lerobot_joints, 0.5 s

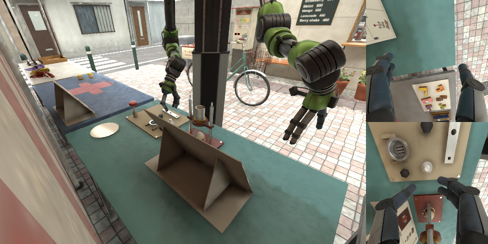R joints -17 -30 115 -34 -62 -118, 318 -204 930, 1 1 -100, -82 57 0, 42, tips 0 -30 146, 12 29 147, -12 29 146. L joints 4 42 45 -35 -107 -64, 659 323 1033, 0 0 -100, -58 82 0, 126, tips 0 75 145, 12 -74 147, -12 -74 147. Torso joints 821. Base. Camera 1168 18 1358, -84 -15 -52, -16 99 -4
{"right_j1.pos": -17.1, "right_j2.pos": -29.7, "right_j3.pos": 115.2, "right_j4.pos": -34.1, "right_j5.pos": -62.4, "right_j6.pos": -117.9, "right_grip.pos": 34, "right_thumb_x.pos": 0.0, "right_thumb_y.pos": -30.4, "right_thumb_z.pos": 146.0, "right_index_x.pos": 11.5, "right_index_y.pos": 28.9, "right_index_z.pos": 146.8, "right_middle_x.pos": -11.5, "right_middle_y.pos": 29.2, "right_middle_z.pos": 146.5, "left_j1.pos": 4.2, "left_j2.pos": 42.1, "left_j3.pos": 45.4, "left_j4.pos": -35.1, "left_j5.pos": -107.4, "left_j6.pos": -63.8, "left_grip.pos": 100, "left_thumb_x.pos": 0.0, "left_thumb_y.pos": 75.2, "left_thumb_z.pos": 145.4, "left_index_x.pos": 11.5, "left_index_y.pos": -74.1, "left_index_z.pos": 146.5, "left_middle_x.pos": -11.5, "left_middle_y.pos": -74.1, "left_middle_z.pos": 146.5, "t1.pos": 820.8, "forward.pos": 0.0, "left.pos": 0.0, "turn_left.pos": 0.0}

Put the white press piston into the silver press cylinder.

{"right_j1.pos": -14.6, "right_j2.pos": -29.6, "right_j3.pos": 107.6, "right_j4.pos": -36.1, "right_j5.pos": -54.7, "right_j6.pos": -115.7, "right_grip.pos": 34, "right_thumb_x.pos": 0.0, "right_thumb_y.pos": -31.1, "right_thumb_z.pos": 145.9, "right_index_x.pos": 11.5, "right_index_y.pos": 29.0, "right_index_z.pos": 146.8, "right_middle_x.pos": -11.5, "right_middle_y.pos": 29.3, "right_middle_z.pos": 146.5, "left_j1.pos": 4.2, "left_j2.pos": 42.2, "left_j3.pos": 45.4, "left_j4.pos": -35.1, "left_j5.pos": -107.4, "left_j6.pos": -63.8, "left_grip.pos": 100, "left_thumb_x.pos": 0.0, "left_thumb_y.pos": 75.2, "left_thumb_z.pos": 145.4, "left_index_x.pos": 11.5, "left_index_y.pos": -74.1, "left_index_z.pos": 146.5, "left_middle_x.pos": -11.5, "left_middle_y.pos": -74.1, "left_middle_z.pos": 146.5, "t1.pos": 820.8, "forward.pos": 0.0, "left.pos": -0.1, "turn_left.pos": 0.0}
